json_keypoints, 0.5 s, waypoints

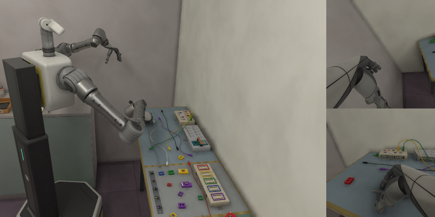R 588 -208 5, 34 51 -79, 84 -55 0, 9, tips 17 33 122, 18 69 124, 7 47 80, -11 43 71. L 636 223 335, 0 0 -100, -100 0 0, 104, tips 9 10 133, 25 -112 135, 7 -113 135, -11 -113 131. Base. Camera -545 -1464 901, 65 63 -42, 71 -70 5
{"right": {"points": [547.3, -269.6, 99.2, 575.5, -200.0, 4.6, 599.9, -215.8, 4.6], "thumb": [16.7, 32.7, 122.3], "index": [17.9, 69.4, 123.6], "middle": [6.8, 46.5, 79.8], "ring": [-10.8, 43.5, 71.1]}, "left": {"points": [636.0, 223.4, 454.9, 573.9, 223.5, 335.0, 697.6, 223.5, 334.8], "thumb": [8.8, 9.9, 133.1], "index": [24.9, -112.5, 134.8], "middle": [6.5, -112.6, 135.3], "ring": [-11.3, -113.2, 131.3]}, "base": [0.0, 0.0, 0.000]}

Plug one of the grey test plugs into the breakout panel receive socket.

{"right": {"points": [547.3, -269.3, 96.8, 578.6, -201.4, 2.2, 597.5, -213.8, 2.3], "thumb": [17.8, 36.9, 121.9], "index": [19.0, 64.2, 123.5], "middle": [6.7, 46.6, 79.8], "ring": [-10.8, 43.5, 70.6]}, "left": {"points": [636.4, 223.6, 454.6, 574.3, 223.7, 334.7, 698.0, 223.7, 334.4]}, "base": [0.0, -0.1, 0.000]}
